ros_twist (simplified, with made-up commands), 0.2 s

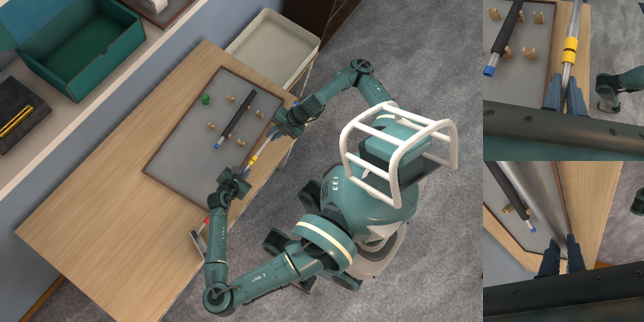R 396 -47 151, 33 40 -86, -90 -12 -41, 12. L 397 101 100, 10 -83 -55, -99 -3 -13, 10. Base. Camera 149 535 1420, 20 -32 -93, -78 -62 5

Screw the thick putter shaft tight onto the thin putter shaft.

right_twist: {linear: {x: 0.002, y: 0.001, z: -0.002}, angular: {x: -0.01, y: 0.00, z: -0.01}}
right_gripper: {position: 0.027}
left_twist: {linear: {x: 0.000, y: 0.000, z: 0.000}, angular: {x: 0.00, y: 0.00, z: 0.00}}
left_gripper: {position: 0.000}
cmd_vel: {linear: {x: 0.000, y: 0.000}, angular: {z: 0.00}}
